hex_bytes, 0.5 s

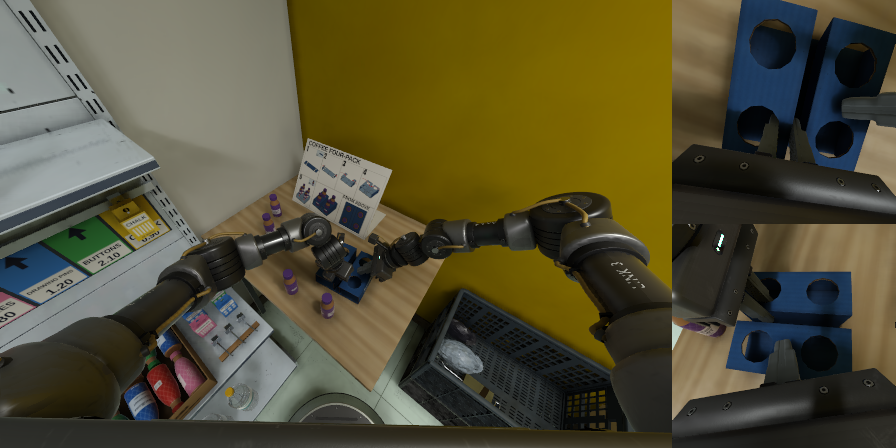R 87 663 407, -61 78 15, 22 -1 97, 0. L 9 689 406, 14 96 23, 85 0 -52, 15. Base. Head 1 47. Camera 731, 0 73 69, 100 0 0

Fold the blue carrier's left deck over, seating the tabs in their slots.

800800800800800800FFF7F580E82B7E67FE7F0ED37FF8007FE800800
